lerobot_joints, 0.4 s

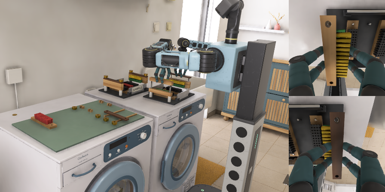R joints 80 56 -75 109 -93 97 -42, 457 -230 977, 0 1 -100, 5 -100 -1, 17, tips 19 -16 130, 19 17 131, -19 17 131, -19 -17 131. L joints 86 19 -82 94 -93 96 -12, 446 12 984, 0 0 -100, 4 -100 0, 44, tips 18 29 130, 19 -30 131, -19 -30 131, -19 30 131. Torso joints 698. Base. Camera -472 1462 1420, 56 -77 -30, -80 -60 6
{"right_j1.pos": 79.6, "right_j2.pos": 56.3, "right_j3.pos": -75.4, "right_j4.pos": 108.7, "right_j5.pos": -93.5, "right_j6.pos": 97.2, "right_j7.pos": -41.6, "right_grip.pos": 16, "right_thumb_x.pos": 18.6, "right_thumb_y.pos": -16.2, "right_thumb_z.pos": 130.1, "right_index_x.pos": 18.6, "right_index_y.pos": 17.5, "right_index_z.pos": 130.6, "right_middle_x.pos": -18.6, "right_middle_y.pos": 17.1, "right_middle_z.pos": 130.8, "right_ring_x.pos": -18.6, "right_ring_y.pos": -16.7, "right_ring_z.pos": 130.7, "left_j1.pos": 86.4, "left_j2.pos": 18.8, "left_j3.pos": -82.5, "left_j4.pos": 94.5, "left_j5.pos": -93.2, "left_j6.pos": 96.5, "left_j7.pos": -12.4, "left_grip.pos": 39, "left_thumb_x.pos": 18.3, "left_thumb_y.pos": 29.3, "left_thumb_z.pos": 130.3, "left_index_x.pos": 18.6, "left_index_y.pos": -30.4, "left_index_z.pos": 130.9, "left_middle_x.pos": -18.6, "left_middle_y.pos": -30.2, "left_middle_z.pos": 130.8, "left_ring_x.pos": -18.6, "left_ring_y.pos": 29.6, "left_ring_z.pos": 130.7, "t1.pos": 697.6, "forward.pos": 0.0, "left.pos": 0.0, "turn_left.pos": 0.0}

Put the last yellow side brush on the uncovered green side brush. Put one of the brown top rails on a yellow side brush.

{"right_j1.pos": 77.9, "right_j2.pos": 56.4, "right_j3.pos": -76.3, "right_j4.pos": 108.8, "right_j5.pos": -95.1, "right_j6.pos": 95.3, "right_j7.pos": -41.7, "right_grip.pos": 2, "right_thumb_x.pos": 18.6, "right_thumb_y.pos": 0.8, "right_thumb_z.pos": 123.1, "right_index_x.pos": 18.6, "right_index_y.pos": -13.3, "right_index_z.pos": 113.7, "right_middle_x.pos": -18.6, "right_middle_y.pos": -13.1, "right_middle_z.pos": 114.2, "right_ring_x.pos": -18.6, "right_ring_y.pos": 13.3, "right_ring_z.pos": 115.0, "left_j1.pos": 84.9, "left_j2.pos": 19.2, "left_j3.pos": -83.7, "left_j4.pos": 94.8, "left_j5.pos": -94.6, "left_j6.pos": 94.9, "left_j7.pos": -12.5, "left_grip.pos": 26, "left_thumb_x.pos": 18.3, "left_thumb_y.pos": 8.4, "left_thumb_z.pos": 123.8, "left_index_x.pos": 18.6, "left_index_y.pos": 2.6, "left_index_z.pos": 118.1, "left_middle_x.pos": -18.6, "left_middle_y.pos": 1.8, "left_middle_z.pos": 118.9, "left_ring_x.pos": -18.6, "left_ring_y.pos": -2.3, "left_ring_z.pos": 118.9, "t1.pos": 697.7, "forward.pos": 0.0, "left.pos": 0.3, "turn_left.pos": 0.0}
